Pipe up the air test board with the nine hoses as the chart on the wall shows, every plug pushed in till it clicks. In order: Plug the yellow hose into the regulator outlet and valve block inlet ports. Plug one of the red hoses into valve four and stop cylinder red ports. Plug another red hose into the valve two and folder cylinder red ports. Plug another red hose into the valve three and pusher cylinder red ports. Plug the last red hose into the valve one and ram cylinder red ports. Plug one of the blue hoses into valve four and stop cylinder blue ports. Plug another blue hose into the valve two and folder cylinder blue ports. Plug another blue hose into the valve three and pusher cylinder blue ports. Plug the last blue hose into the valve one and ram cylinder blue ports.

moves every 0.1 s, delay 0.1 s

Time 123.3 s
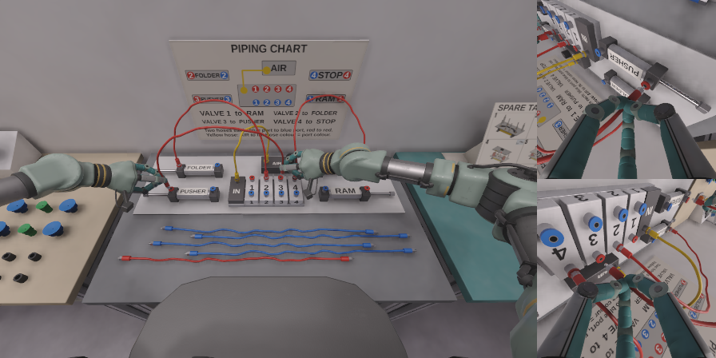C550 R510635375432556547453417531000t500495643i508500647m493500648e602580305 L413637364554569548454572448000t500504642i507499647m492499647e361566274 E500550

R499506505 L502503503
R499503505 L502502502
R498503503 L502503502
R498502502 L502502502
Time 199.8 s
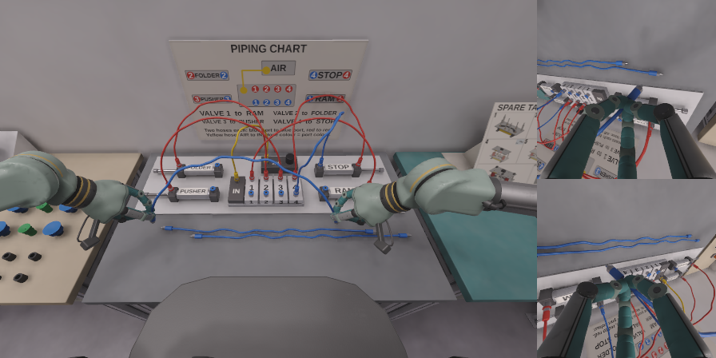C550 R539625326453583530425444535000t500495642i507500648m493500647e629563279 L420624327540588528420548464000t500504643i508499648m493499648e353555258 E500550

R474500507507507522500 L507500504507492480500
R472501507506507522500 L509500505507492480500
R467500510506507520500 L513500509506493482500
R461501514505506517500 L519500514505494484500
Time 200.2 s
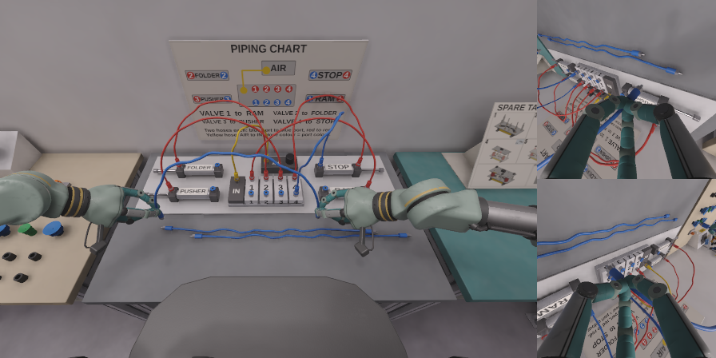C550 R528625330435564541447423535000t500495642i507500648m493501647e628574276 L423625329557573539439569461000t500504643i507499648m493498648e352557252 E500550

R453500521504504512500 L529500521
R447500527 L537500528502498494500
R445502532 L543501536
R447504532 L545503543
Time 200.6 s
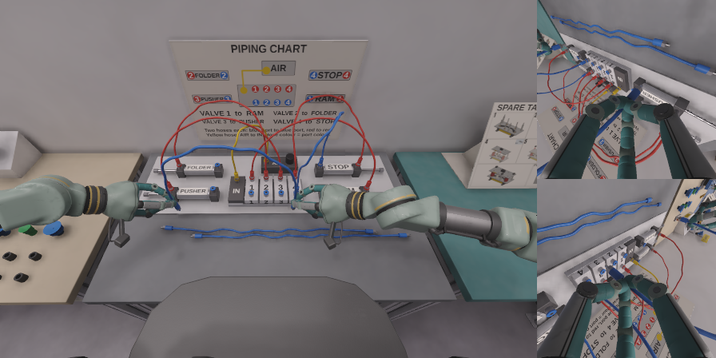C550 R511625338430556545456417534000t500495642i507500648m493501647e617586286 L434625338562566543447575461000t500504643i507499648m494498648e355561263 E500550

R456506530e457513538 L539505551
R467507527 L532507556
R480508524 L521508561
R489509522 L513509564
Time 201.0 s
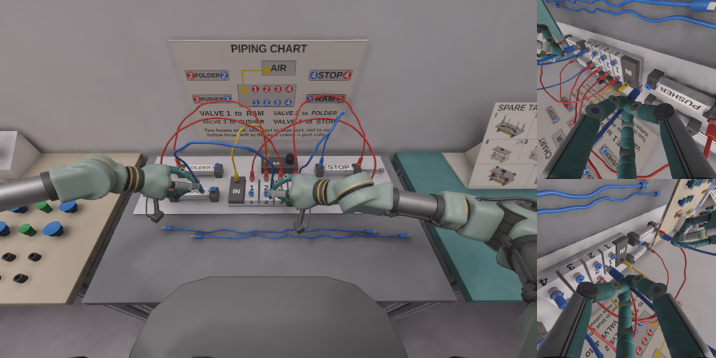C550 R498628348430556546456417534000t500495642i507500648m493501647e605590296 L445628356562566543447575461000t500504643i507499648m494498648e364566281 E500550

R496509521 L506509566
R499509520 L503509566
R500508518 L501508560e538518539
R500507515 L501507552
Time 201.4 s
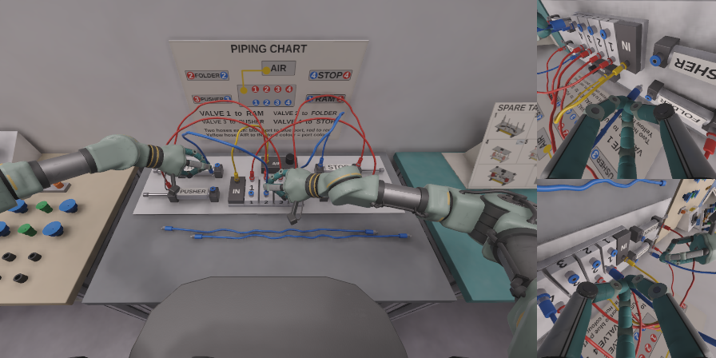C550 R497631355430555546456417534000t500495642i507500648m493501647e602590299 L447631378562566542447575461000t500504643i507499648m494498648e376572294 E500550

R501505511 L500505540
R501503508 L500503529
R500501504 L500501516
R500500501
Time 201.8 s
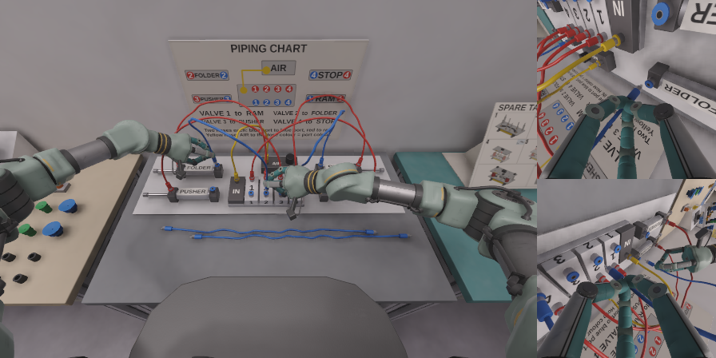C550 R497633358431556546456417534000t500495642i507500648m493501647e600590300 L446633389562566543447575462000t500504643i507499648m494498648e382575300 E500550

hold
hold
L501498499
hold
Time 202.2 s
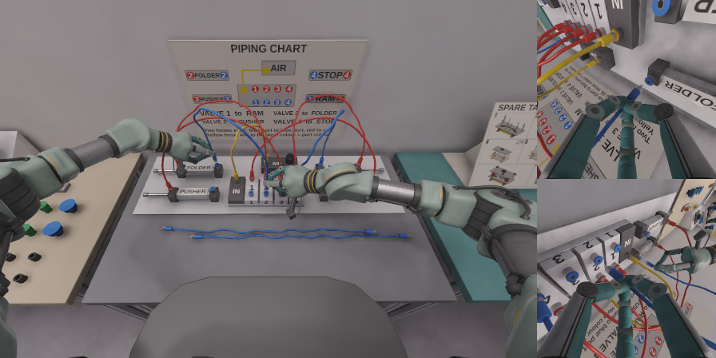C550 R497633359430555546456417534000t500495642i507500648m493501647e600590301 L446633390562566543447575462000t500504643i507499648m494498648e384575301 E500550

hold
hold
hold
hold
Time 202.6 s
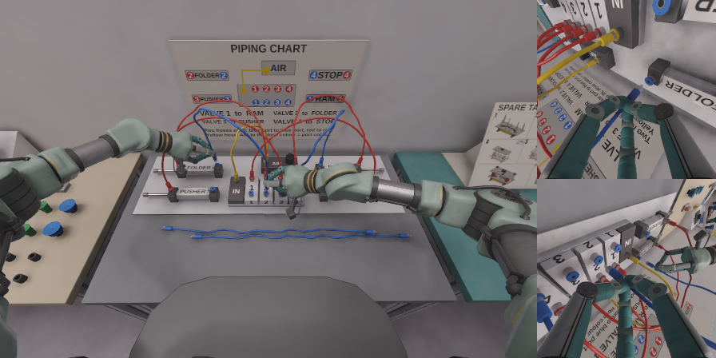C550 R497633359431555546456417534000t500495642i507500648m493501647e600590301 L446633390562566543447575462000t500504643i507499648m494498648e384575301 E500550

hold
hold
hold
hold
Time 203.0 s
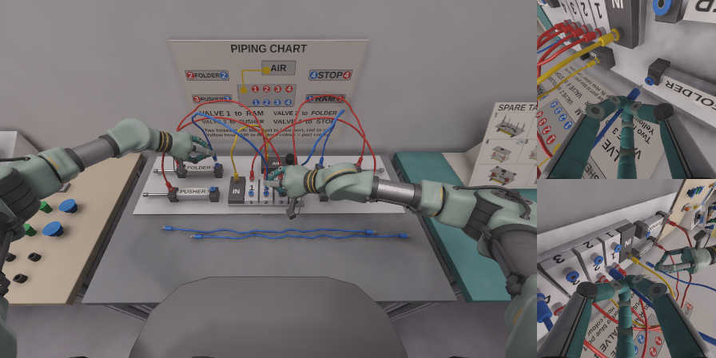C550 R497633359431555546456417534000t500495642i507500648m493501647e600590301 L447633390562566543447575462000t500504643i507499648m494498648e384575301 E500550

hold
R501503498499500500500 L498503498499500502500
R501508497 L497507498498500504500
R500510499 L499508499498500505500
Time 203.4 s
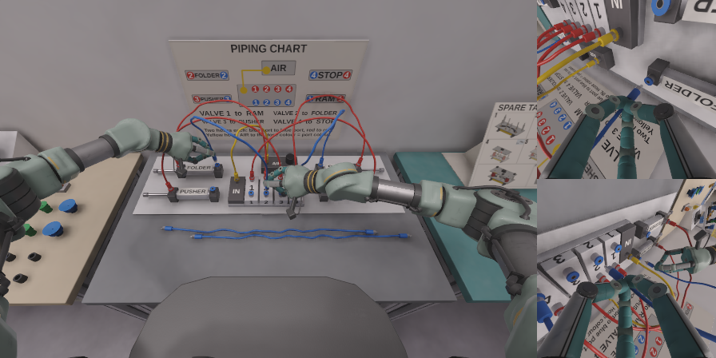C550 R497634358431556545456417535000t500495642i507500648m493501647e600590301 L446634390561567543446574461000t500504643i507499648m494498648e384575302 E500550

R499509502 L502506502498500505500
R498506504 L504504503499500504500
R498504504 L504504503
R498503504 L503504502
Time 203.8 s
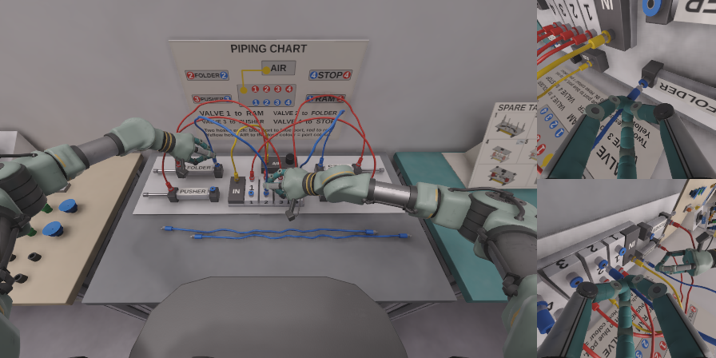C550 R496637359430556545456417535000t500495642i507500648m493501647e599591301 L446637391558570541442571460000t500504643i507499648m494498648e386575303 E500550

R498502503 L502503502
R498502503 L502502502
R498503503 L502502502
R499504502 L502503501
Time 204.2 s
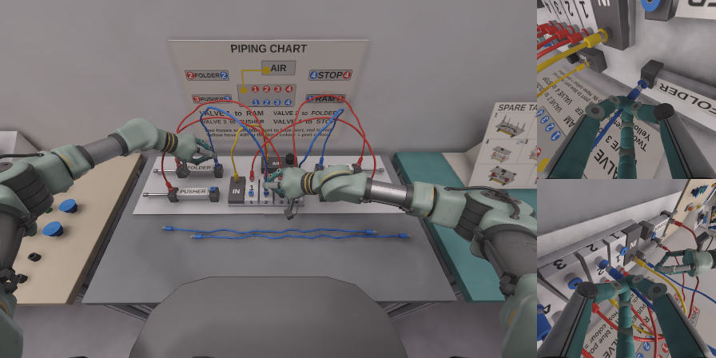C550 R496638361430556545456417535000t500495642i507500648m493501647e597591302 L447638393558571541442571460000t500504643i507499648m494498648e388576305 E500550

R499504501499500499500 L502503500499500501500
R500503500495500494500 L502503499495500506500
R500501499491500487500 L502501499491500512500
R500500499488500481500 L503501500488500516500
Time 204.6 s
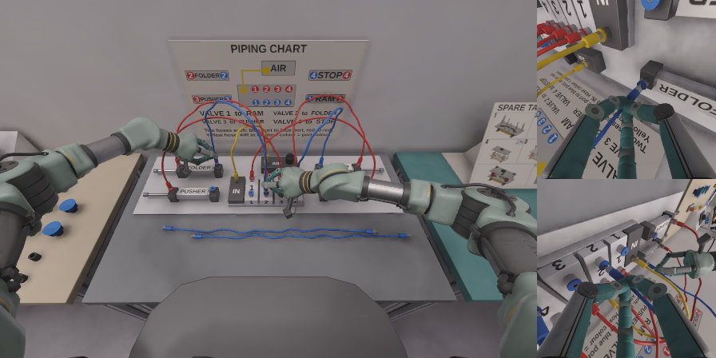C550 R495639362432559544454419537000t500496642i507501648m493501647e596591303 L447639393556573540440568458000t500503643i507499648m494498648e389576306 E500550

R500499499487499478500t500519487 L502501500487500519500
R499500498487499477500 L503501499486500519500
R499500498486499477500 L502501499486500520500e540478526
R499501498486499477500 L502502498486500520500
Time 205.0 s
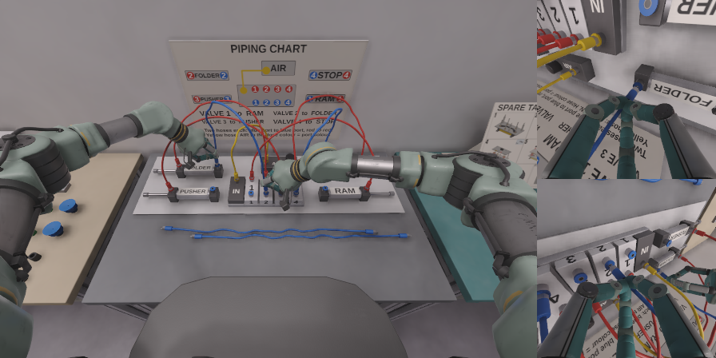C550 R495639362450580533435440547000t500496642i506501648m494502647e587575315 L448639393538589527428546449000t500503643i507498648m494497648e399566315 E500550

R500501498486500477500 L501502499487500519500
R500502498486499477500 L500503498490500514500
R500503498487500478500 L499503498494500509500
R500503498490500484500
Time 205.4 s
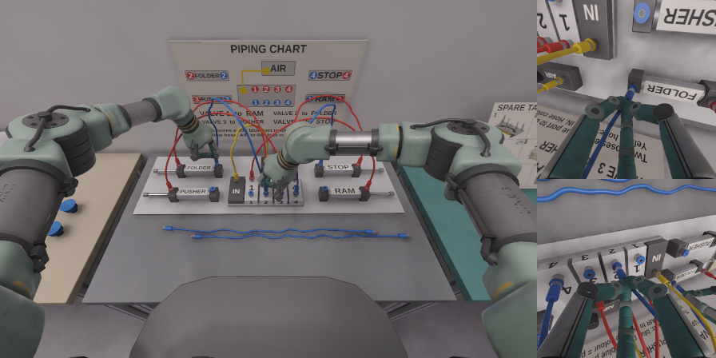C550 R495639362470593520424464554000t500496642i506502648m494502647e574564322 L448639393523596516422528445000t500503643i507498648m494497648e410562320 E500550

R500503497494500490500
hold
hold
hold
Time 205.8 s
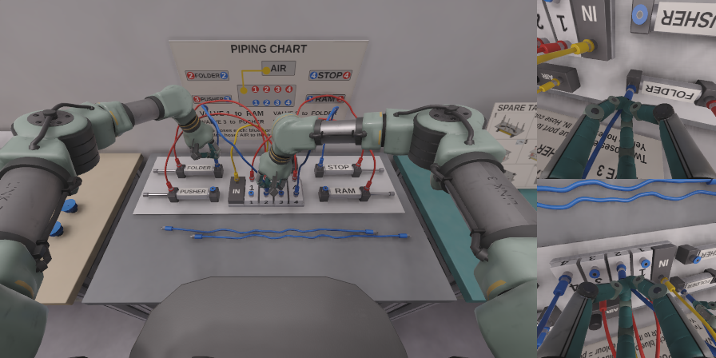C550 R495639361478596515421473555000t500496642i506501648m494501647e569562324 L448639393522596516421527444000t500503643i507498648m494497648e411562320 E500550

hold
Ri464481465m535482466
Ri463481464m536481465
hold
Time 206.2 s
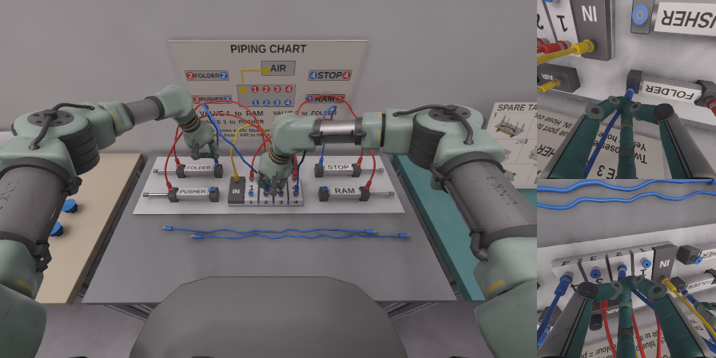C550 R495639361478596515421474555000t500496642i506501647m494501647e569562324 L448639393522596516421527444000t500503642i507498648m494497648e410562320 E500550

hold
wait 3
L499504498
L499506498
R499503499 L499508498
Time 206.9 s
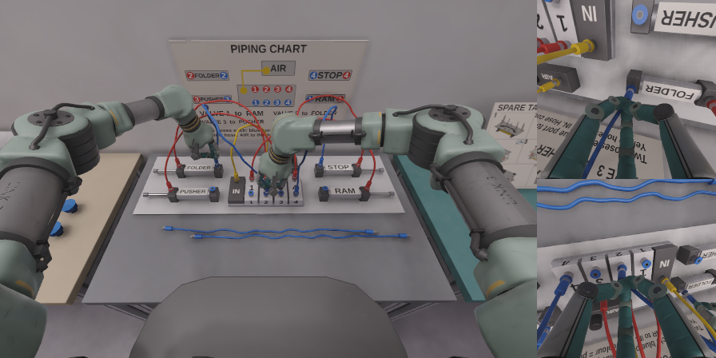C550 R495639361478596515421474555000t500496642i506501647m494501647e569562324 L448639393522596516421527444000t500503642i507498648m494497648e411562320 E500550

R497505499 L498510497
R497507499 L498513497
R498510498t500517489i465482468m534483469 L497515497
R499512498 L497517497
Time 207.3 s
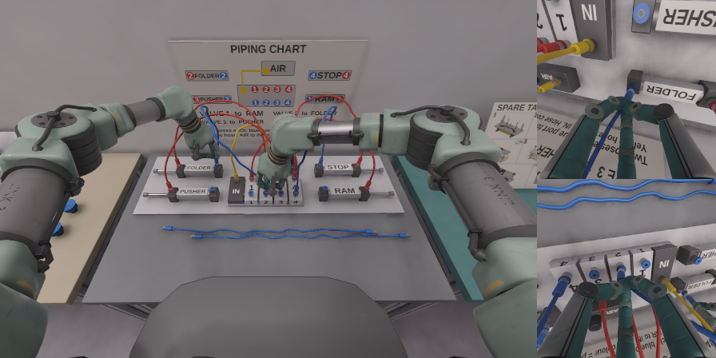C550 R495640362478596515421474555000t500496642i506501647m494501647e568562324 L448640394522596516422528445000t500503642i507498648m494497648e411563321 E500550

R500514498t500517488i465482467m535482468 L496519496
R501517499t500518488i464481466m535482467 L497517497t500482487i464519467m536520466
R502518499t500519487i463481465m536481466 Lt500485490i467517472m533518471
Rm536481465 Lt500489493i472515478m529516477
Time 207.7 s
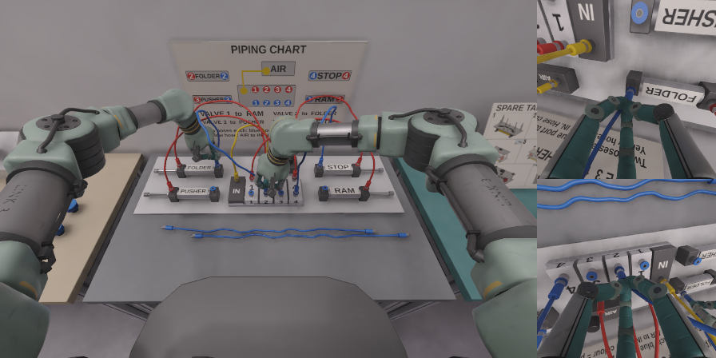C550 R494641363478596516421473555000t500497642i506502647m494502647e568564325 L448641395523596517422528445000t500503642i507498648m494497648e412564322 E500550

R503514498 Lt500492496i476512483m524514482
R503514497i463480464 Lt500496498i481509488m519511487
Lt500500501i486506492m514508492
Lt500501501i489505494m511506494
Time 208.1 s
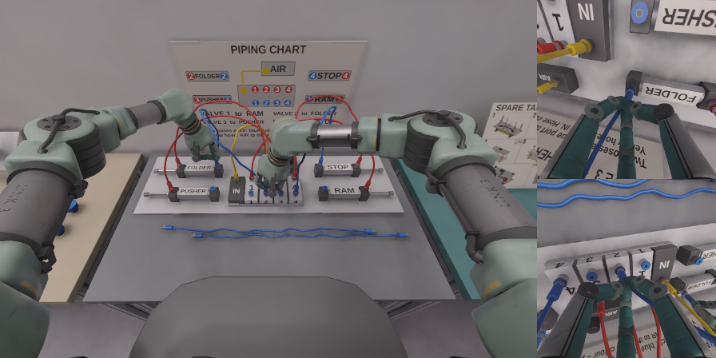C550 R494641363477596516421472555000t500497642i506502648m494502647e568564325 L448641395523596517422528445000t500504643i507497648m494496648e412564322 E500550

hold
hold
hold
hold
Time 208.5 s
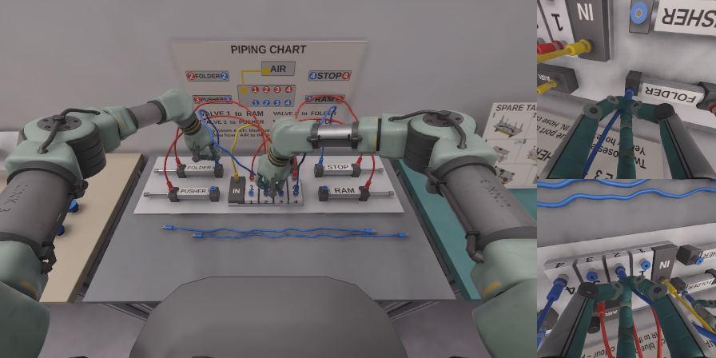C550 R494641363477596517421472555000t500497642i506502648m494502647e568564325 L447641395522596517422528445000t500505644i508497648m494496648e412564322 E500550

hold
hold
R503508497 L500508498
R503502497 L501502498
R503498498 L501498498
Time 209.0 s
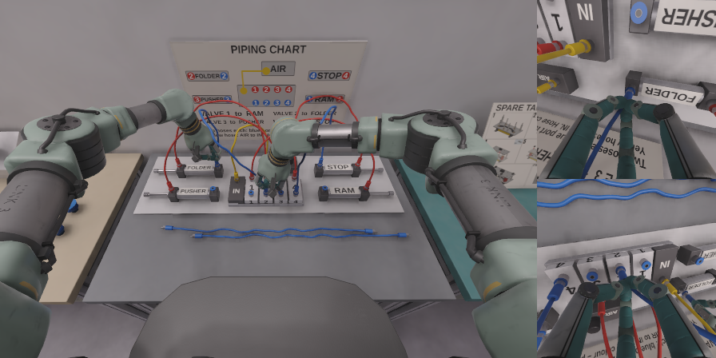C550 R495641363478596516421472555000t500497641i506502648m494502647e568564325 L448641394522596516421527444000t500505644i508497648m493496648e412564322 E500550

R503496497t500517488i464481465m536481466 L501496497i488505494
R502497498t500511493i472485476m527485476 L501497497t500502500i492502495m508503495
Rt500498501i491496492m509496492 Lt500507501i499497497m500499497
Rt500489504i505505498m495504498 Lt500509502i504494498m495495498
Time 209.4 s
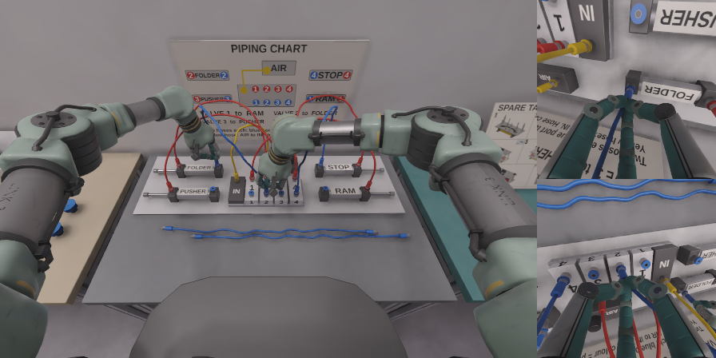C550 R495640361478596515421474555000t500497642i506502648m494502647e569562323 L448640393521596515421526444000t500506644i509498648m492497648e411562320 E500550

Rt500488505i507506499m493506500 Li504494499m494495499
Rt500490504i506507499m494506500 Li504494501m495495500
Ri505506500m494506501 Lt500502501i503497501
Ri502502500m498502500 Li501499500m499499500
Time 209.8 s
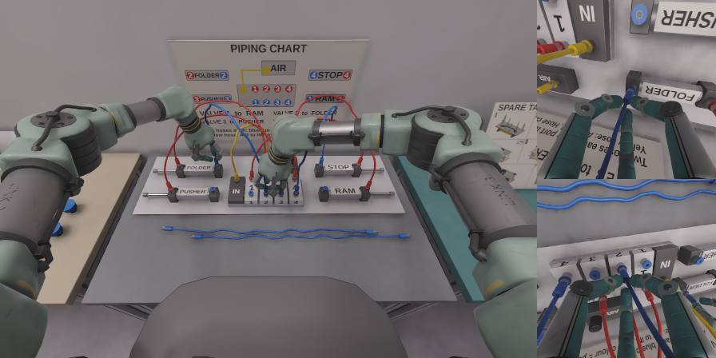C550 R495640361479597515421474555014t500485646i513508646m487508646e569562323 L448640393521597515421526444014t500514646i513492647m487492647e411562320 E500550

Rt500497500i502501500m498501500 Lt500504500i502499500m498499500
R502498497 L499498497t500503500i502499500
R504498497 L498497496
R507497495 L495496494
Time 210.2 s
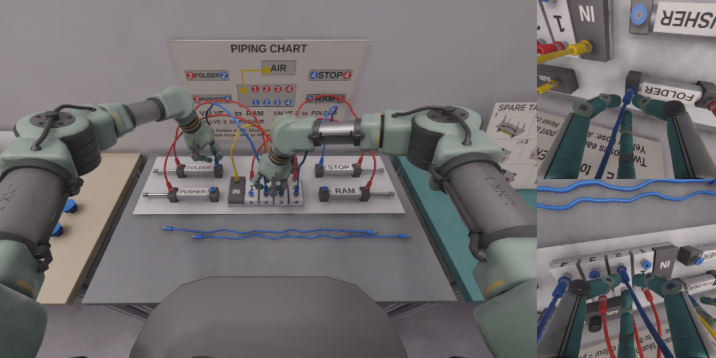C550 R496640360479597515421474555020t500482646i515509646m485509646e569562323 L448640392521597515421526444019t500518646i515491647m485491647e411562320 E500550

R510495493 L492494492
R515489489 L487489488
R519483485 L483483483
R522478477500499499500 L479477470500501501500e466479487
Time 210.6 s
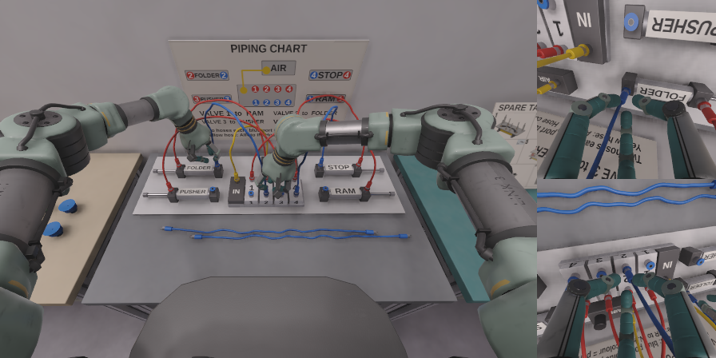C551 R500637358479597515421474555020t500482646i516509646m484509646e574560322 L444637389521597515421526444020t500518646i516491647m484491647e405560317 E500550

R522475469499498497500 L479474457499502503500e459471480
R517479464497495492500 L485478444497505508500
R511486462496493487500 L492485436496508512500
R512494464495491484500 L499493432494510516500
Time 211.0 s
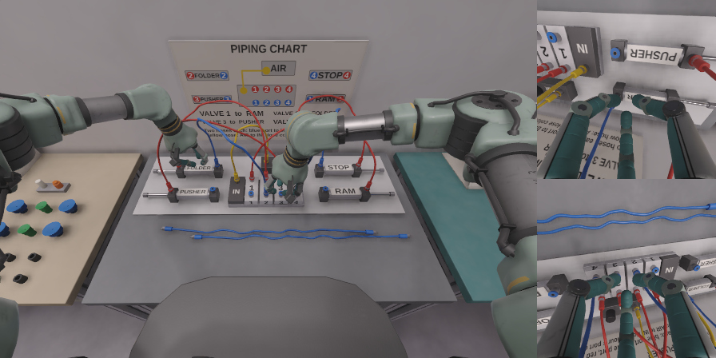C550 R506631348485598512417480552020t500482646i516509646m484509646e579552321 L438631374515598513417519448020t500518646i516491647m484491647e391550311 E500550

R520498466494490483500 L501497431494510517500
R536499472494490483500 L503499431494510517500
R549499477494490483500 L505499432494510517500
R560499483495490483500 L509499436494510518500
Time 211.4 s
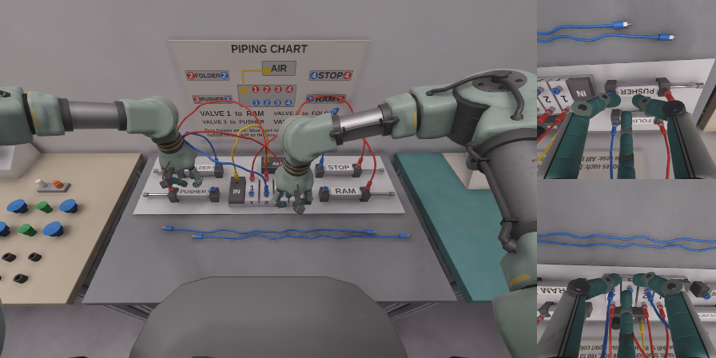C550 R513631338500600506410498544020t500482646i516509646m484509646e577547322 L438630354500600507410503456020t500518646i516491647m484491647e389544308 E500550

R565499487495490483500 L512499444494510518500e527481515
R567499489494490483500 L514499457494511518500e537482520
R567499491494491482500 L515500470494511517500
R566500492494491482500 L516500481494511517500
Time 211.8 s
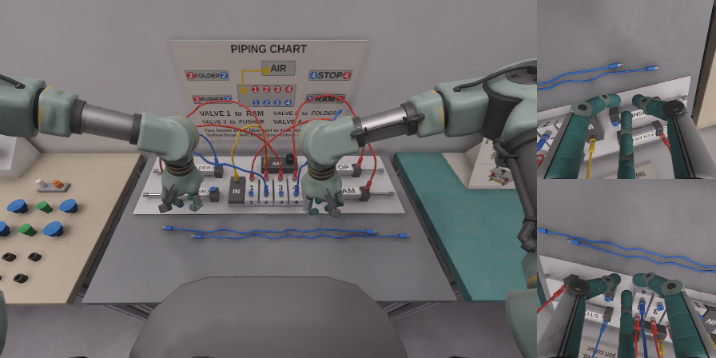C550 R537630334521598501407520532020t500482646i516509646m484509646e586542318 L441630336478598502407480469020t500518646i516491647m484491647e398536314 E500550

R566501492495490482500 L516501486494510518500
R566506492495490483500 L516506488495510518500e551504522
R565512492495490483500 L516512488495510517500e548517520
R563520492495491483500e520520492 L515520489495509516500e548528518
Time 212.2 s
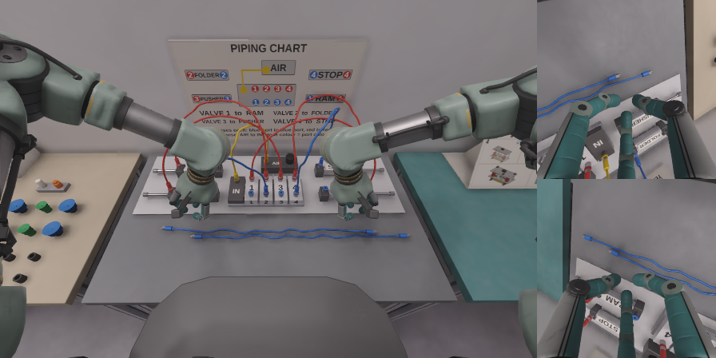C550 R557631332538593499410537521020t500482646i516509646m484509646e591540315 L445631332461592500410462480020t500518646i516491647m484491647e411534319 E500550

R560526493495491483500e521532490 L515526491495509515500e548533516
R558530494496491484500e523542488 L514530493495509516500e546539513
R556532496496491484500e520542488 L513532494495510516500e546541511
R549532497496491484500e512540491 L512533496496509515500e543545506
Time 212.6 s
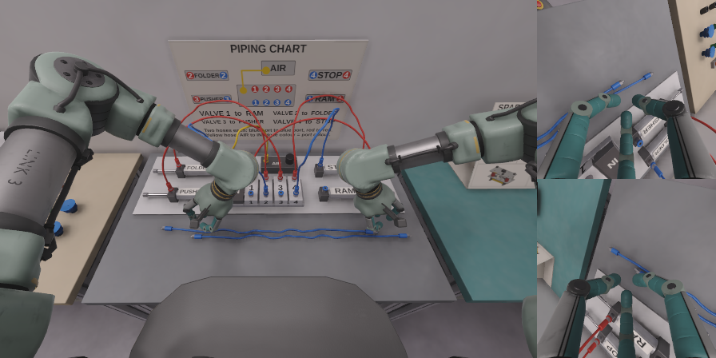C550 R580641330556583498418556508020t500482646i516509646m484509646e600552311 L450641329443582499418443493020t500518646i516491647m484491647e430547325 E500550

R538531498496492486500e505539493 L509532497496509513500e536546503
R523530498497494490500e500537495 L505531498498506509500e522543500
R511526498 L501527498e508539497
R503517499 L499518499e500527497
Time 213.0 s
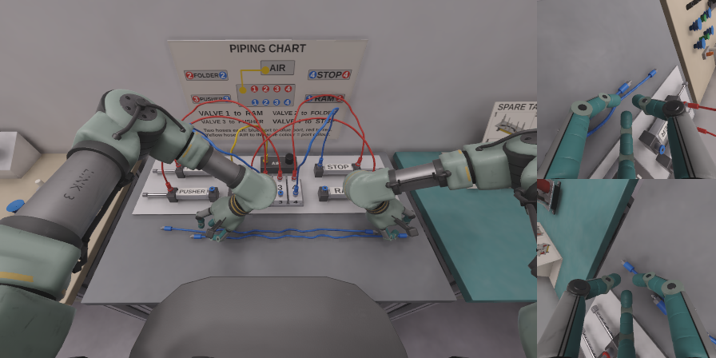C550 R590650329566575500425566500020t500482646i516509646m484509646e602561309 L452650329434575501425434501020t500518646i516491647m484491647e438557326 E500550

R500508499
hold
L500499499500500500500
hold
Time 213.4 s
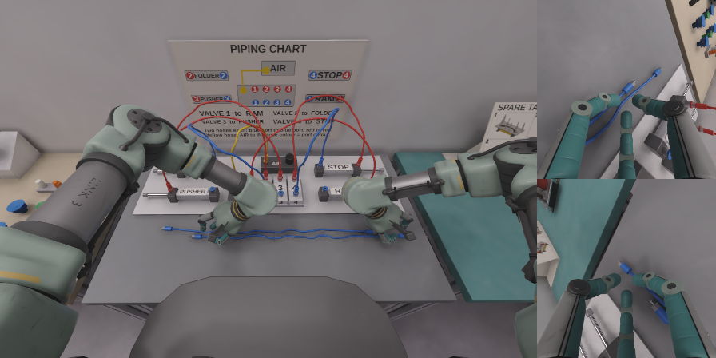C550 R591654329567575500425567499020t500482646i516509646m484509646e602566308 L452654329433574502426433502020t500518646i516491647m484491647e438564325 E500550

hold
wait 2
L498499498
R497498499
L498499498
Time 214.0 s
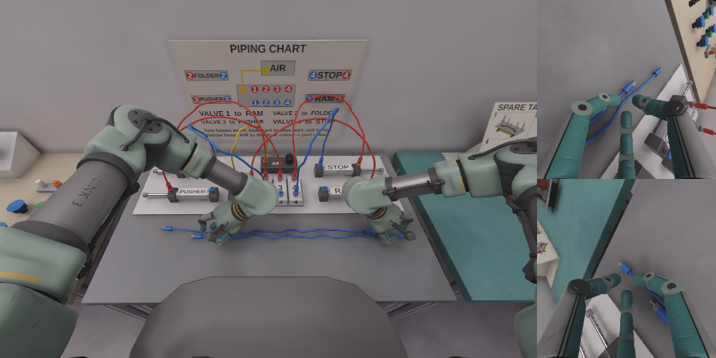C550 R591654329566575500425566499020t500482646i516509646m484509646e602566308 L452654329433574501426433502020t500518646i516491647m484491647e438564325 E500550

L498499499
R499498499
hold
hold
L486502499
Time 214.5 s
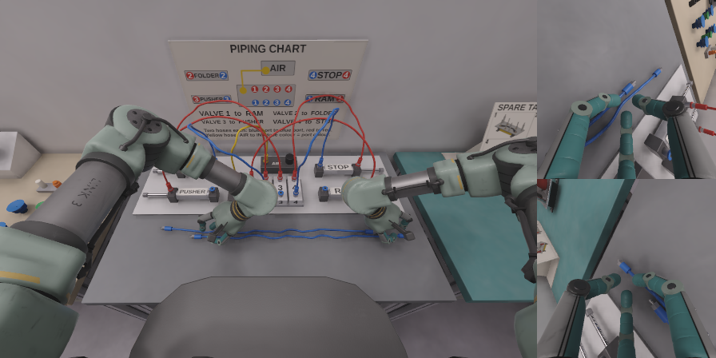C550 R590654330567575500425567499020t500482646i516509646m484509646e601566308 L452654329433574501426433502020t500518646i516491647m484491647e438564325 E500550

L474505500500499500500
L462508500e461513494
L461509501e459517492
L471512500e469519492
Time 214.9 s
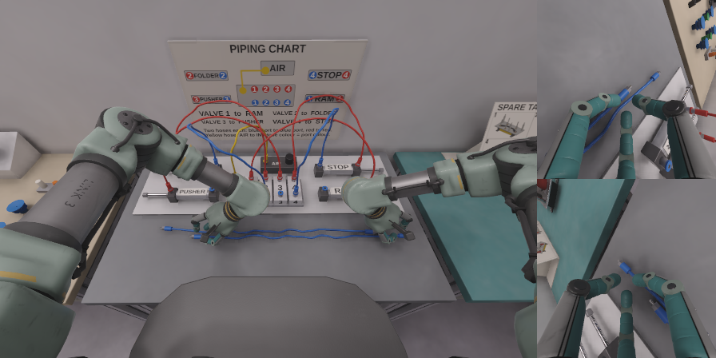C550 R590654330566575500425566499020t500482646i516509646m484509646e601566308 L444656329433574501426433501020t500518646i516491647m484491647e428567324 E500550

L484514500e485517494
L495512498e496514496
L500508496
L501503492
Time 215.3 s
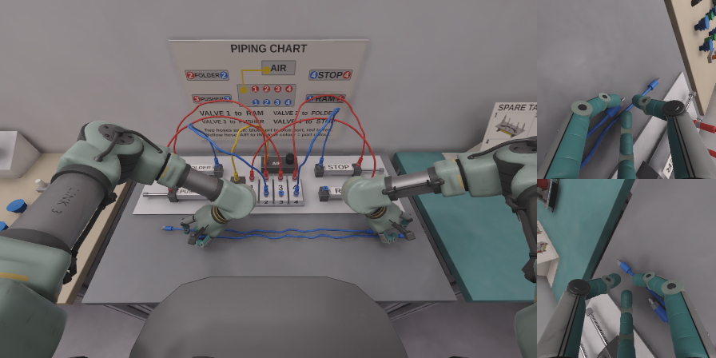C550 R590654330567575500425567499020t500482646i516509646m484509646e602566308 L438660329433574501426433501020t500518646i516491647m484491647e425571322 E500550

L500501488
L499500484
L499499484
L499496488
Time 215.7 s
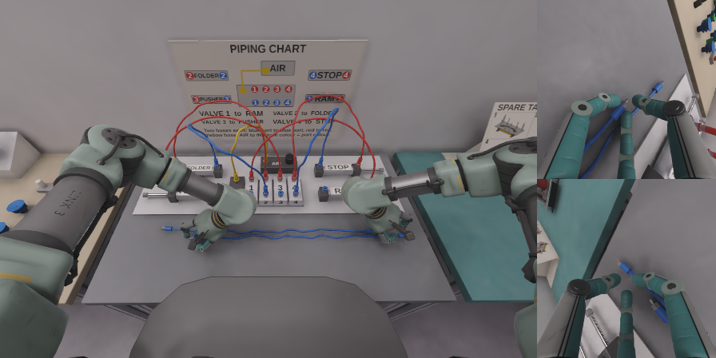C550 R590654330566575500425566499020t500482646i516509646m484509646e601566308 L438661327433574501426433501020t500518646i516491647m484491647e424572322 E500550

L501493493500499500500
L506489499500495500500
L512488502500491500500
L516487504500487500500
